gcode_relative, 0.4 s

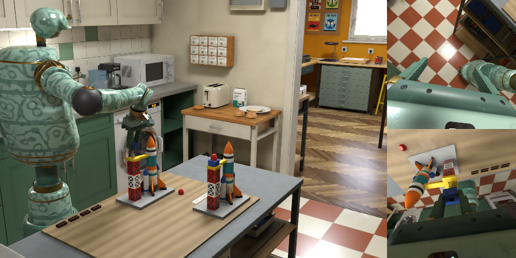R 301 -333 262, -12 22 -97, -87 -49 0, 31. L 264 443 271, 43 -25 -87, -51 -86 0, 110. Base. Camera -153 -1830 759, 42 87 -27, 90 -43 0

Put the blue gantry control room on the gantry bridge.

T1 G91 G1 X-0.7 Y-0.1 Z-7.8 A0.0 B0.0 C0.0 S0.3
